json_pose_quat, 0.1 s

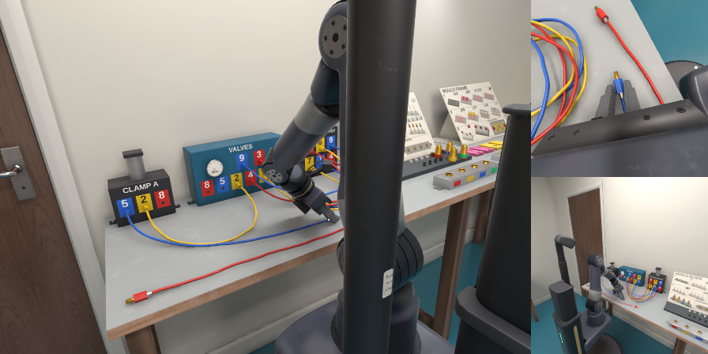R 322 -110 17, -10 -63 -77, -99 15 0, 17. Base. Camera -256 366 398, 85 -42 -33, -47 -88 -7
{"arm": {"position": [0.322, -0.110, 0.017], "rotation": [0.256, 0.615, -0.713, 0.219], "gripper": 0.017}, "base": [0.000, 0.000, 0.000]}

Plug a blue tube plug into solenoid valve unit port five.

{"arm": {"position": [0.322, -0.111, 0.017], "gripper": 0.000}}
